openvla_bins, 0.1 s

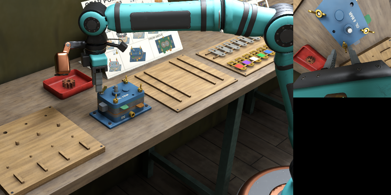R -160 -42 1365, -3 85 52, 32 50 -80, 38. Camera 795, 3 -85 -53

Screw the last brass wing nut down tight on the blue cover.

127 124 133 128 128 128 87
